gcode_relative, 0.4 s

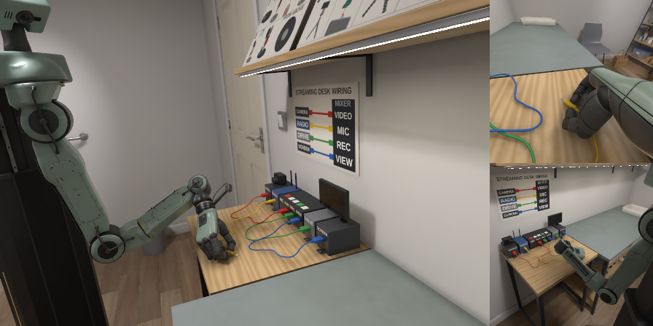R 483 215 -2, 51 9 -86, 18 -98 0, 4, tips 23 39 128, 24 71 131, 8 52 89, -13 49 80. Base. Camera 939 -498 504, -45 86 -24, 89 44 -10

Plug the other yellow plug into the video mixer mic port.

G91 G1 X0.0 Y0.0 Z0.0 A0.0 B0.0 C0.0 S0.2
M100 (thumb) 0.8 6.7 -4.0
M100 (index) 1.7 -7.2 -4.6
M100 (middle) 0.0 -0.3 -3.4
M100 (ring) 0.0 0.0 -4.1
